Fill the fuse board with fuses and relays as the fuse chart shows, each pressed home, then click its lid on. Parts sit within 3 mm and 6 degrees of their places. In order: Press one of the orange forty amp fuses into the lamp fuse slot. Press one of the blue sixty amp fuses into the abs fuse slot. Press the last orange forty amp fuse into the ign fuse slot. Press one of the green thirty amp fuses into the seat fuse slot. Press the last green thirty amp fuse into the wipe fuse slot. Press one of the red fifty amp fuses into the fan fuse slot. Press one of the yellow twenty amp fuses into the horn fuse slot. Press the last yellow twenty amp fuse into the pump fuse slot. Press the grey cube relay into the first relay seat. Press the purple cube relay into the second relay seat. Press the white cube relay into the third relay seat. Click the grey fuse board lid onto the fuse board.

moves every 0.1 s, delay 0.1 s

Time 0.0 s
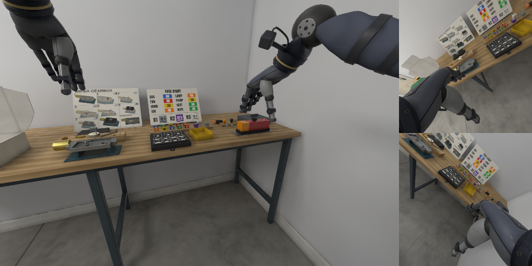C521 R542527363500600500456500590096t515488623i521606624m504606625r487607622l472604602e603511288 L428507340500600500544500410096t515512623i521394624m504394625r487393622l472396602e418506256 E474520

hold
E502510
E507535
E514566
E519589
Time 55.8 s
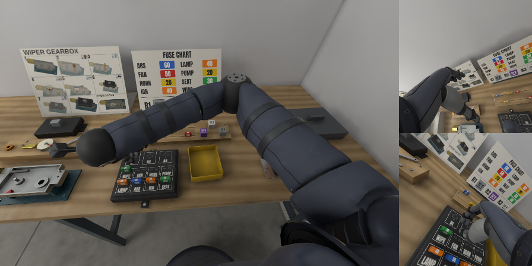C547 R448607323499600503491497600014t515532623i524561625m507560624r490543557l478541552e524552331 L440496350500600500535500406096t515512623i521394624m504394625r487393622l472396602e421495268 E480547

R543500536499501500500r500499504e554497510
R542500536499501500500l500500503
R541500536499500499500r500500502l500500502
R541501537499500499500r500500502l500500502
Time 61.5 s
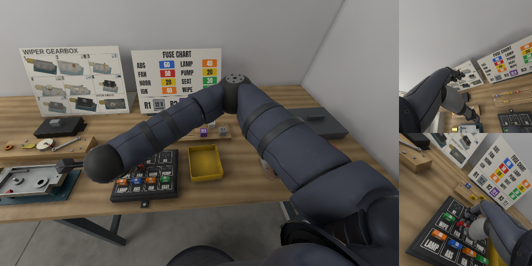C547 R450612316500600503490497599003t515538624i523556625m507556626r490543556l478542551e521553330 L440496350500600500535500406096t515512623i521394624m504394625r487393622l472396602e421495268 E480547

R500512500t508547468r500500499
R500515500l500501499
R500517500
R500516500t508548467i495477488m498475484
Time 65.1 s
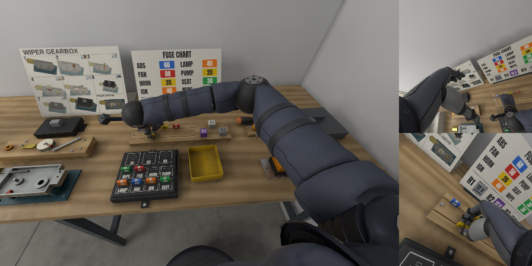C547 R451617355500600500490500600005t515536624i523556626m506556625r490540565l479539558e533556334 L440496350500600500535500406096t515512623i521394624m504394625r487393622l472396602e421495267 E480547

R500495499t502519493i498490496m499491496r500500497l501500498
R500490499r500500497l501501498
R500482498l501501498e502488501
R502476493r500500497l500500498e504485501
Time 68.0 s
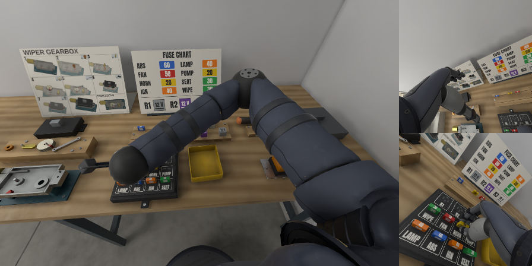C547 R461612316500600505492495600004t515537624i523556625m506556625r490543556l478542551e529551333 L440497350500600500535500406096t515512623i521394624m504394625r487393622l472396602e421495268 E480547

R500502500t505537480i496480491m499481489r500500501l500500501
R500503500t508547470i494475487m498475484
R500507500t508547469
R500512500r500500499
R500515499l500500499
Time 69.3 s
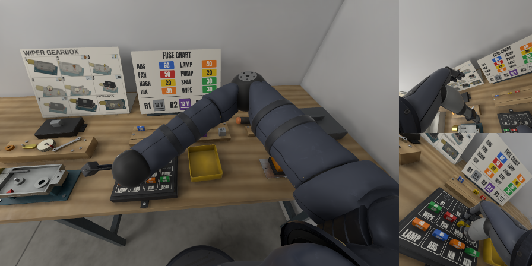C547 R461614317499600506492494599002t515538624i523555625m507555625r490543556l478542551e529553334 L440496350500600500535500406096t515512623i521394624m504394625r487393622l472396602e420495268 E480547

R500491501t500498500i501502500m500501500
R500484503t500497500i501503500m500502500
R500481515t500497499i500504499m500504499e510484502
R501485531t501492500i500509500m500510500r500498503l501499504
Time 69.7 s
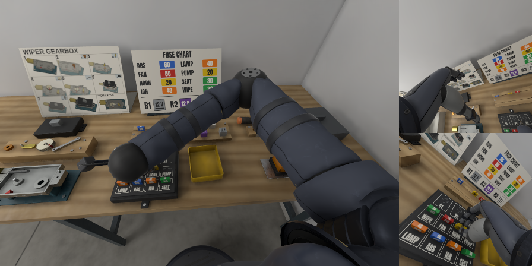C547 R461610317500600505491495600009t514534624i524558625m506557625r490543556l478542551e530551333 L440496350500600500535500406096t515512623i521394624m504394625r487393622l472396602e421495267 E480547

R501492545499500500500t500493500r500499503l501499503
R501498553498500500500r500498506l501498506
R501500556498500500500t500499500r500499503l500500503e521498503
R501500555498500500500l500500503e517499502
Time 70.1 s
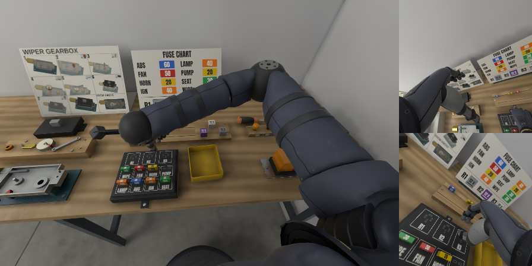C547 R461607337500600503491497600024t515527624i524566625m507567625r490541561l478540556e539547334 L440496350500600500535500406096t515512623i521394624m504394625r487393622l472396602e421495267 E480547

R501500554r500500502l500500502e512500501
R501503553499501501500 Le499499500
R501506547r500500502
R501510537500500500500r500500502l501500501
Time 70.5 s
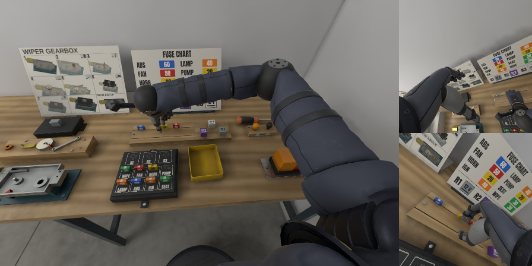C547 R462607360500600500492500600025t515527624i524566625m507567625r490541563l478540558e544548335 L440496350500600500535500406096t515512623i521394624m504394625r487393622l472396602e422495267 E480547

R501512522
R500510509r500500502
R500506502l500499501
Rr500499501
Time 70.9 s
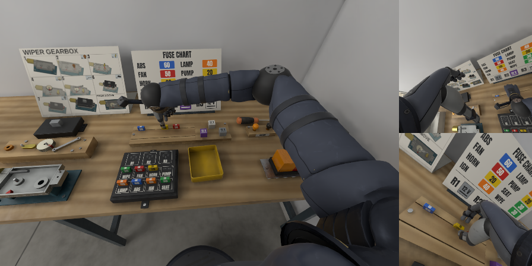C547 R462612368500600500492500600025t515527624i524566625m507567625r490541565l479540559e544551335 L440497350500600500535500406096t515512623i521394624m504394625r487393622l472396602e421495267 E480547

hold
hold
R500506500t500504500i500495500m500495500
R500512501
R500513500i499495500m500495500
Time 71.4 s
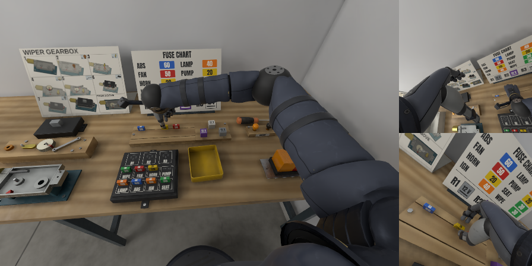C547 R462613369500600500492500600023t515528624i524565625m507566625r490540566l479539560e544551335 L440496350500600500535500406096t515512623i521394624m504394625r487393622l472396602e421495267 E480547

R500510500t500503500i499494500m500495500
R500506500t500503500i500495500m500495500
R500502500500501500500i500494500m500495500
Rt500503501i500494500m500495500
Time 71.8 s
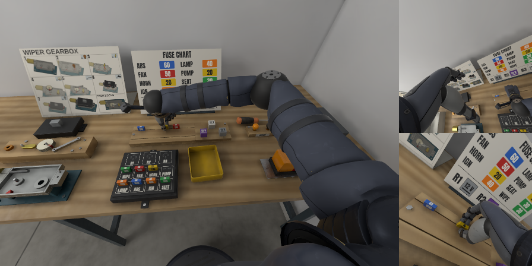C547 R462617369500600500492500600011t515532624i524558626m507559625r490540566l479539560e544554335 L440497350500600500535500406096t515512623i521394624m504394625r487393622l472396602e421495267 E480547

Rt500503501i500494500m500495500
Rt500499500i500499499m500494500
Rt501507497i499496498m499497498l500500499
Rt501515495i498493497m499495497r500500497l501500498
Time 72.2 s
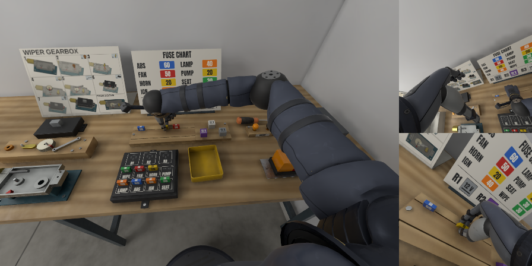C547 R462617369500600500493500600007t515532625i524554626m507554626r490540566l479539560e543554335 L440496350500600500535500406096t515512623i521394624m504394625r487393622l472396602e421495267 E480547

R499500499t502521492i498491496m499493495l501500497
R499496499t502519493i498490496r500500497
R500490499m500491495r500500497l501500497
R501481497i497489496r500500497
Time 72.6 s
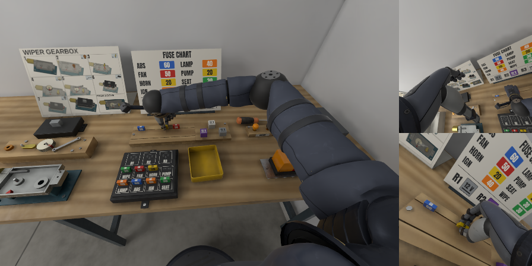C547 R462617369500600500493500600004t515535624i524554625m506554625r490540563l479539557e543554335 L440497350500600500535500406096t515512623i521394624m504394625r487393622l472396602e421495267 E480547

R502476492r500500497l501501498
R504480478r500500497l500500498e507487500
R507489465e508489500
R509495455t502518494r499501498l500500498e507493500
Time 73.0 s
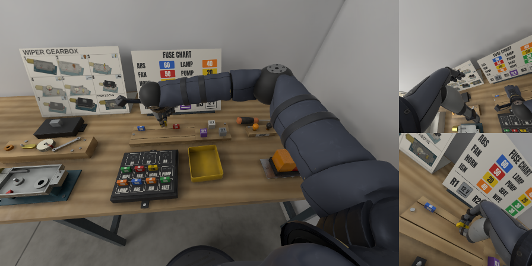C547 R463609364500600500493500600004t515535624i524553626m508554625r491540560l480539554e545549335 L440496350500600500535500406096t515512623i521394624m504394625r487393622l472396602e421495267 E480547

R510499450500499500500e505497500
R510500449501499500500e501499500
R510500449501500500500r500501499l500501499e497500500
R509501449e493500500
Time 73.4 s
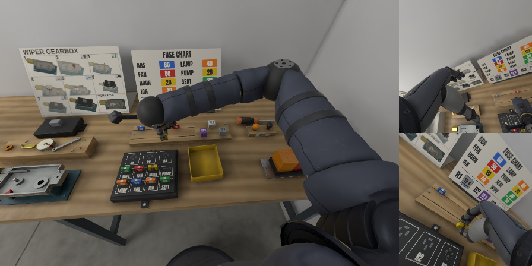C547 R467607344500600502492498600004t515535624i524553626m508554625r490540558l479539552e547548335 L440496350500600500535500406096t515512623i521394624m504394625r487393622l472396602e421495267 E480547

R509501451e488501499
R508502458500500499500r500501499l500501499e486501499
R506503466e485496498
R504505477e488492498
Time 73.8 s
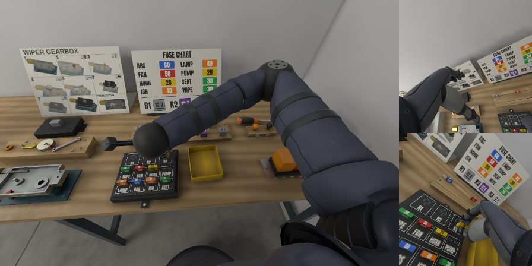C547 R471608324500600503492497600004t515535624i524553626m508554625r490541557l478541552e543548335 L440497350500600500535500406096t515512623i521394624m504394625r487393622l472396602e421495267 E480547

R502504487500500500500r499501499l500501500e491493498
R501503494e497496500
hold
hold
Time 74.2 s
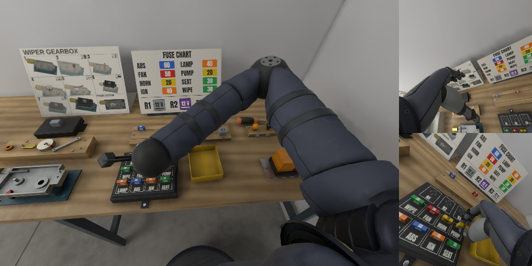C547 R472610317500600503492497600004t515535624i524553626m508554625r490542556l478542551e539545335 L440496350500600500535500406096t515512623i521394624m504394625r487393622l472396602e421495267 E480547

hold
R500501502498503501500
R500503503496505501500
R501504502497503501500
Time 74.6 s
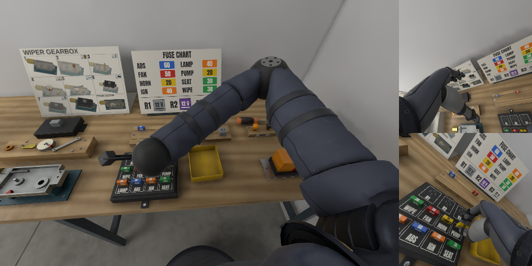C547 R472610318499600501495499600004t515535624i524553626m508554625r489543556l478542551e540546335 L440497350500600500535500406096t515512623i521394624m504394625r487393622l472396602e421495267 E480547

R500505501
R500506500
R500505500
R500505500
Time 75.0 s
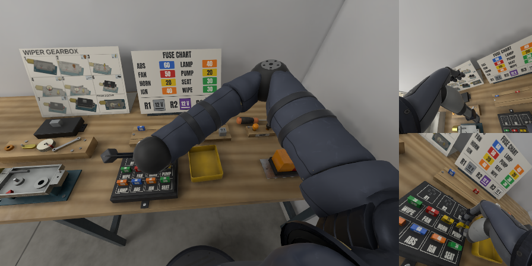C547 R472612318498600499496501600004t515535624i524553626m508554625r489543556l478542551e541547335 L440497350500600500535500406096t515512623i521394624m504394625r487393622l472396602e421495268 E480547

R500504500
hold
hold
Rt504523491i497488495m498489494
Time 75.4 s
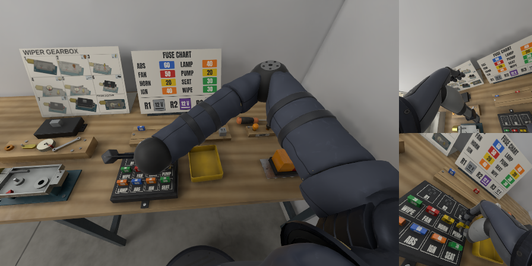C547 R472612318498600499496501600004t515535624i524553626m508554625r489543556l478542551e541548335 L440497350500600500535500406096t515512623i521394624m504394625r487393622l472396602e421495267 E480547

R500503500t506538480i495481490m497482489r500500501l501499501
R500507500t508547469i493475486m497477484
R500512500m497476485
R500515499t509547469i493474486r500501499l500501499
